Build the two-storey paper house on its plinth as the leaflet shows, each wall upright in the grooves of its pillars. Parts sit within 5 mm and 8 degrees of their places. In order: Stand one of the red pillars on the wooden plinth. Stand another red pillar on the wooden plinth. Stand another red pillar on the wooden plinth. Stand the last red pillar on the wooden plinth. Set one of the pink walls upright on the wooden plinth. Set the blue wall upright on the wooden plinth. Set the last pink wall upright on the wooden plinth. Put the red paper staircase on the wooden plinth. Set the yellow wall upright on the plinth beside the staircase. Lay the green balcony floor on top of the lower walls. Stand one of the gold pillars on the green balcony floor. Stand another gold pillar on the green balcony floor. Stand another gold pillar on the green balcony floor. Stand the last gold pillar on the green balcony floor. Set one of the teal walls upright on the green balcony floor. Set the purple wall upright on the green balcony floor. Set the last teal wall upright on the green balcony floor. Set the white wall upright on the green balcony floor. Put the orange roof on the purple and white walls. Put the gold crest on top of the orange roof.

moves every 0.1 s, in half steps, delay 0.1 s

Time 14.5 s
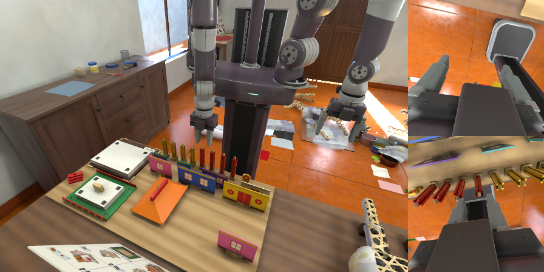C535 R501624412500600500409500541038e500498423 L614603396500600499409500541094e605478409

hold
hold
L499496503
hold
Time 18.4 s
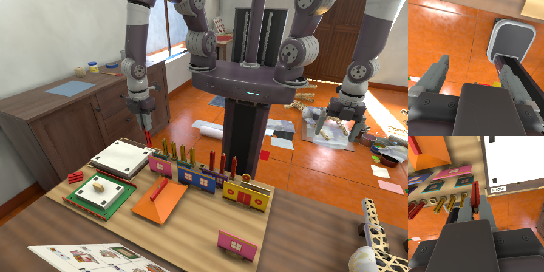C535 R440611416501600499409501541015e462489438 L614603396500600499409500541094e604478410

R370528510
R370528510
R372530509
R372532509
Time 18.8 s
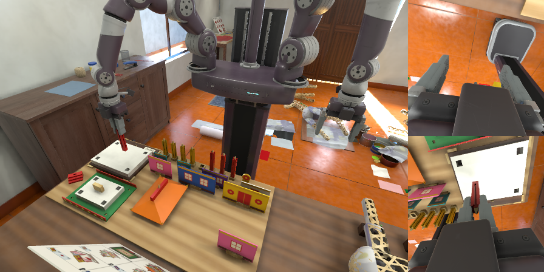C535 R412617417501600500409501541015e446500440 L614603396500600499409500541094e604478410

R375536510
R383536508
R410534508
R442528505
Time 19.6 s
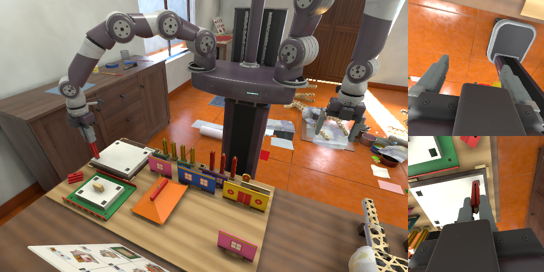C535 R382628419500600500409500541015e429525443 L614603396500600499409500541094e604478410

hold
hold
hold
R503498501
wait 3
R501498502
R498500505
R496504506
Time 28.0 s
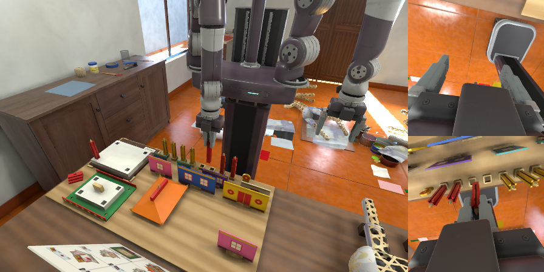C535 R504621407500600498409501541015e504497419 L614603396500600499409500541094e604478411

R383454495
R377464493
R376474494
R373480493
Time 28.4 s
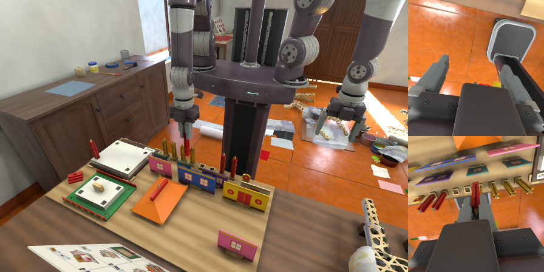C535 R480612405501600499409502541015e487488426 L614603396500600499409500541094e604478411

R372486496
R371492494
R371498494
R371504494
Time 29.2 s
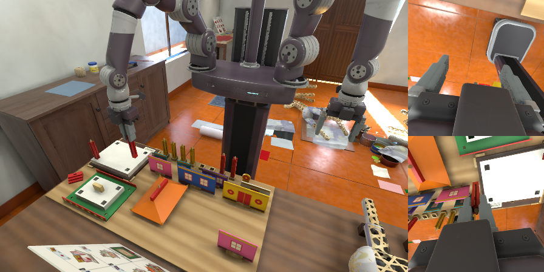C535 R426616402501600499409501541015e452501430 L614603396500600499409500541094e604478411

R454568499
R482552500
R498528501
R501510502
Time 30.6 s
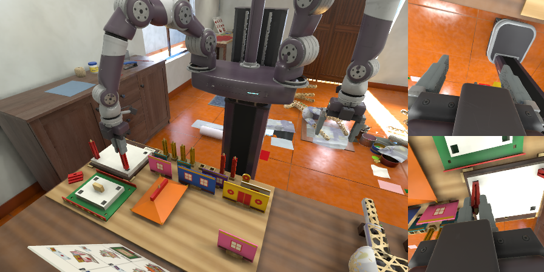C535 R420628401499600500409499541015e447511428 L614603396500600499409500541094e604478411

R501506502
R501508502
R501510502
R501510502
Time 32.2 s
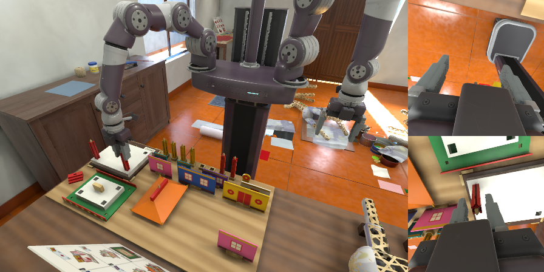C535 R420634401500600499409500541034e445517426 L614603396500600499409500541094e604478411

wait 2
R501476502
R503450501
R519426502
R542418503
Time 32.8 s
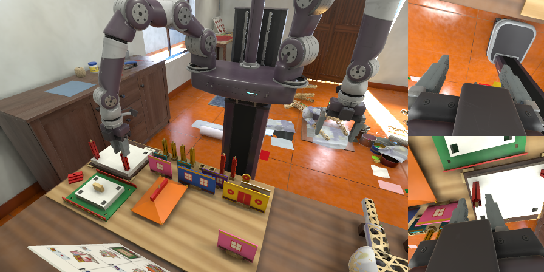C535 R421628401500600499409500541034e446513427 L614603396500600499409500541094e604478411

R578438503
R609466502
R624486501
R627494502501500497503
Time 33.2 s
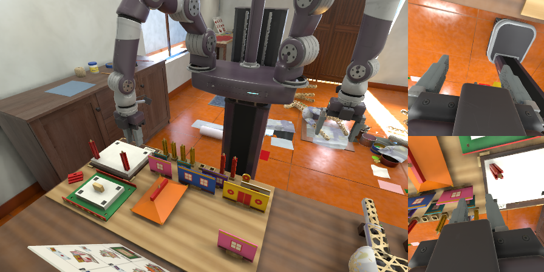C535 R442617401499600499409500541034e461497428 L614603396500600499409500541094e604478411

R628500504e565478473 Le498500501
R628504504
R626506505
R626508505499500498500
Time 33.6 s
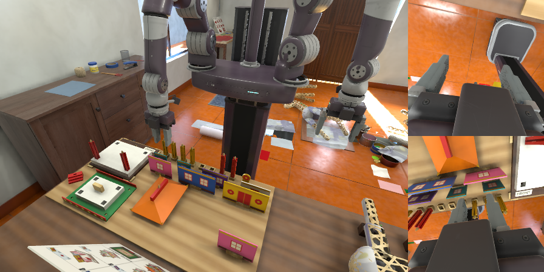C535 R465617402500600500409500541037e472494424 L614603396500600499409500541094e604478411

R627510502
R625512503
R625514503
R625516503
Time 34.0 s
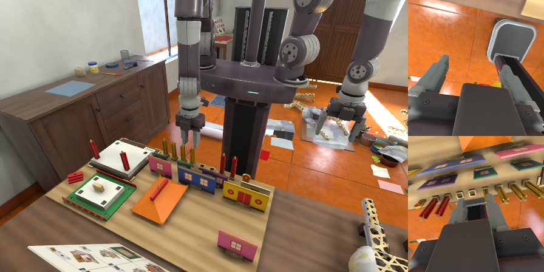C535 R495620402499600499409500541037e495495418 L614603396500600499409500541094e603478411

R621520503
R611522502
R584522502
R555520501
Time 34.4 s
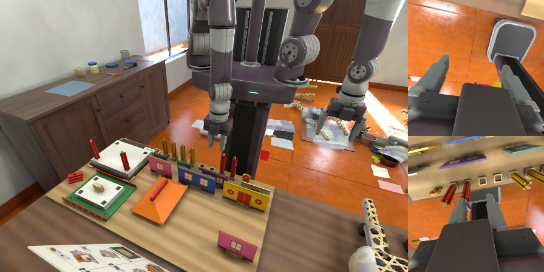C535 R516624403500600499409500541037e510498417 L614603396500600499409500541094e603478411

R526512502
R510504502
R501500502
hold
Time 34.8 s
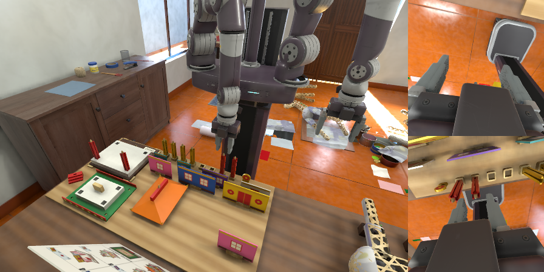C535 R521626403500600499409501541037e516501417 L614603396500600499409500541094e603478411

R500502500
R500520500
R498540501
R498550501
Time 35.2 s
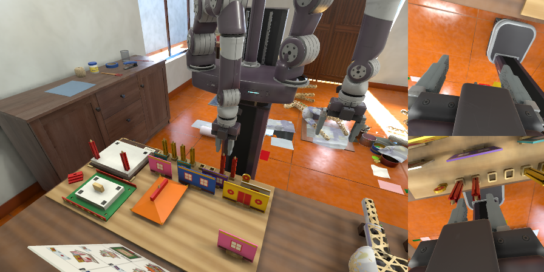C535 R521631403500600499409501541037e517505415 L614603396500600499409500541094e603478411

R500548500
R498528501500498500500
R498510501
hold
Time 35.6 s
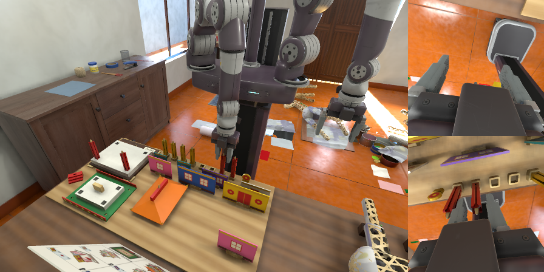C535 R521638402500600500409500540037e517511412 L614603396500600499409500541094e603478411

hold
R499498503500500500463
hold
hold
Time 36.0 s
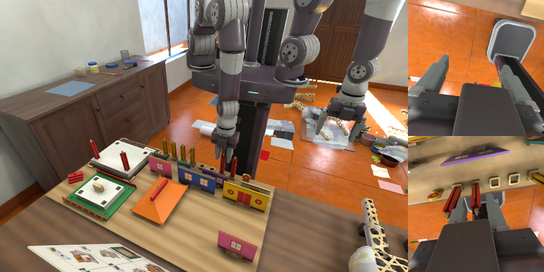C535 R521638402500600500409500540023e517511412 L614603396500600499409500541094e603478411

hold
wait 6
R499474503
R499446503
R499412503
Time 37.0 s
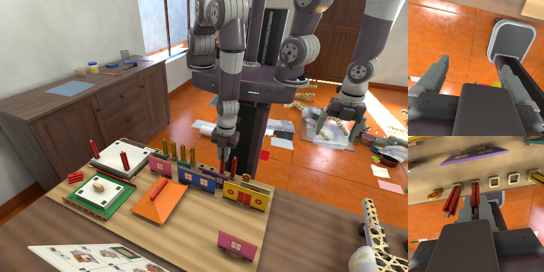C535 R521636402500600500409500540015e517510413 L614603396500600499409500541094e603478411

R494390505
R463392516
R429412528
R398440537
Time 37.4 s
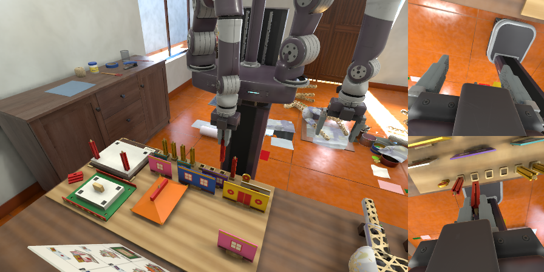C535 R518615404500600499408501540015e512491423 L614603396500600500409500541094e603478411

R381462543
R373478547
R373486550
R374494549
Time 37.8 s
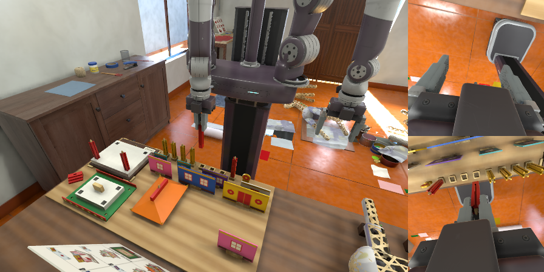C535 R494606411501600499408502540015e494482431 L614603396500600499409500541094e604478411

R373498550
R372500548
R372502548
R370506549
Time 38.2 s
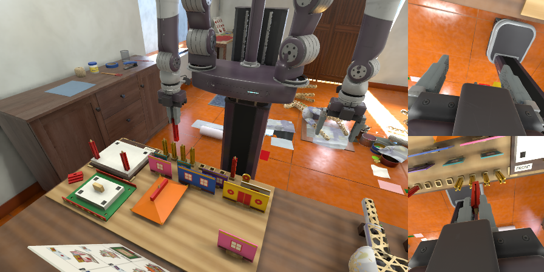C535 R468605421501600499409502540015e476481438 L614603396500600499409500541094e604478411

R372510548502502504500
R372512548
R372514548
R372520548
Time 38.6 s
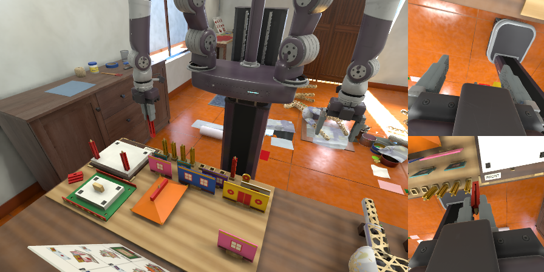C535 R441607430501600499409501541015e458484446 L614603396500600499409500541094e604478411

R373524547
R373528547
R378534547
R387548542
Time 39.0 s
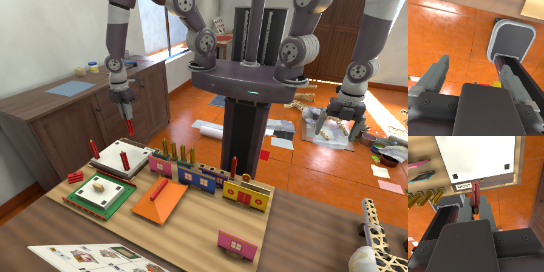C535 R411613441501600499409501541015e439496455 L614603396500600499409500541094e604478411

R400558538
R436560524
R472552512
R495530503
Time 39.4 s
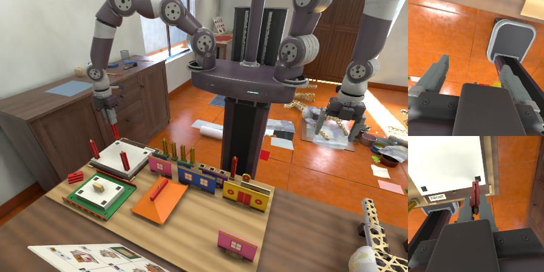C535 R394625447501600500409501541015e429510457 L613603396500600499409500541094e604478411

hold
R503498501
hold
hold
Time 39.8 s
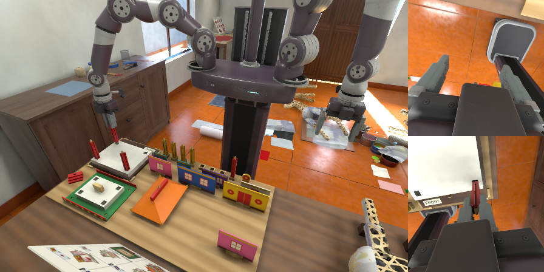C535 R393628447499600500409499541015e429511457 L614603396500600499409500541094e604478411

hold
hold
R502498499
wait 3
R503500501
R503504501
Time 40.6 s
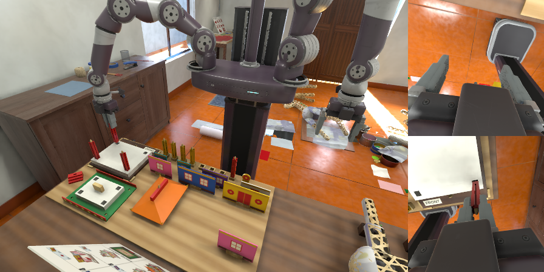C535 R393628447499600500409500541015e429511457 L614603396500600499409500541094e604478411

R504506500
R503508501
R503510501
R501510502
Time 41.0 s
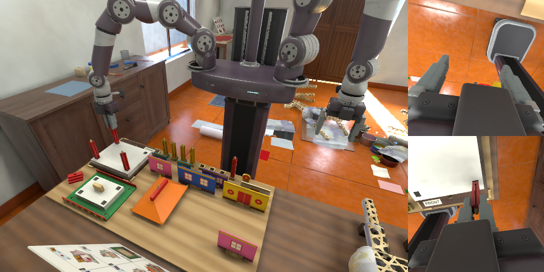C535 R394630447500600500409500541015e428513457 L614603396500600499409500541094e604478411

R500508500
R500510500
R501510502
R501510502
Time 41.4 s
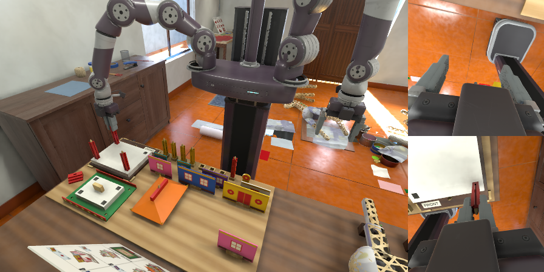C535 R394632447500600500409500541015e428514457 L614603396500600499409500541094e604478411

R501510502
R500510500
R502506499
hold
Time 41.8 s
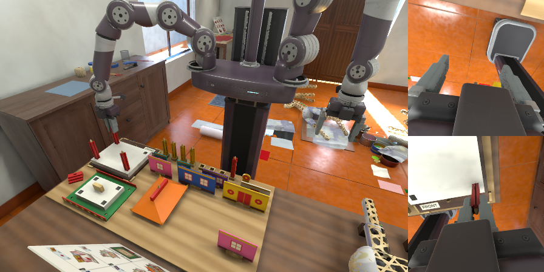C535 R394634447500600500409500541015e427516457 L614603396500600499409500541094e604478411

R501500502498500501519
hold
hold
hold
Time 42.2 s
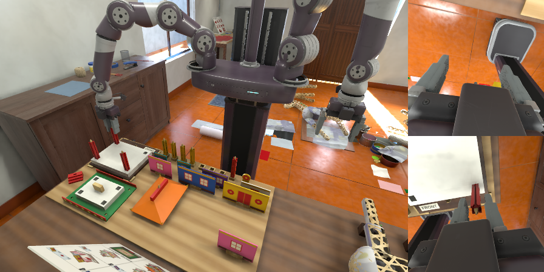C535 R394635447499600499409500541034e427517457 L614603396500600499409500541094e604478411

hold
hold
R503470501
R504442500
R520422494
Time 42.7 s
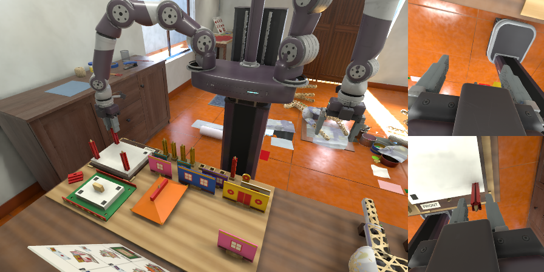C535 R394631447499600499409499541034e427515457 L613603396500600499409500541094e604478411

R542416485
R576438472
R609468462
R622486458
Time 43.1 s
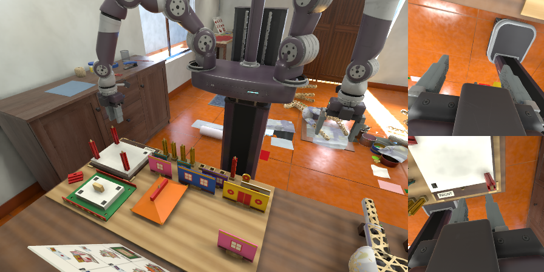C535 R405617443498600499409499541034e436500456 L614603396500600499409500541094e604478411

R626492456
R626496456
R625496458
R627498458
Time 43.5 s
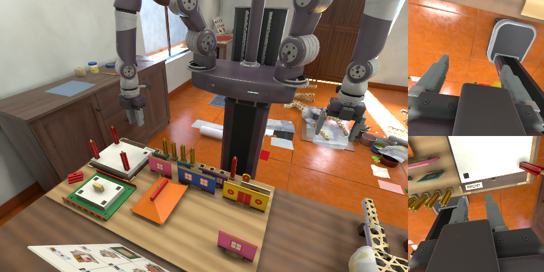C535 R431616433498600499409499541034e448493447 L614603396500600499409500541094e603478411

R627498458501500497503
R624500457e571492441
R624500457498500496503
R626502456499500498500
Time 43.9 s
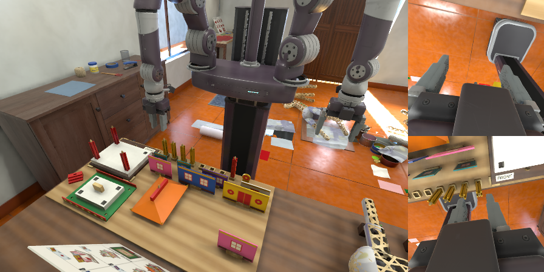C535 R460616423499600499409500541038e467490432 L614603396500600499409500541094e604478410

R623504459
R620500454
R621498451
R620500450
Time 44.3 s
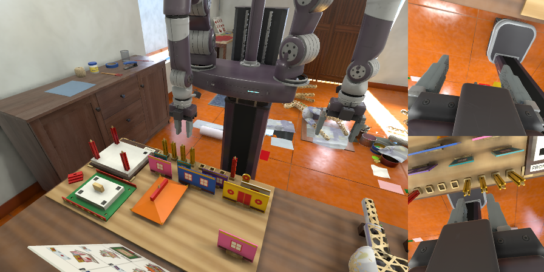C535 R484618416499600500409499541038e482491423 L614603396500600499409500541094e604478410

R617502451
R597502457
R575500466
R565500469
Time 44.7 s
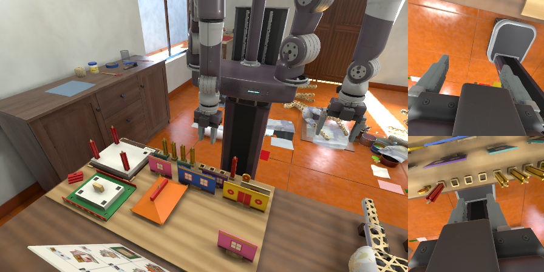C535 R506619408499600500409499541038e504493416 L614603396500600499409500541094e604478410

R563502470
R573508467
R586514465
R579518466
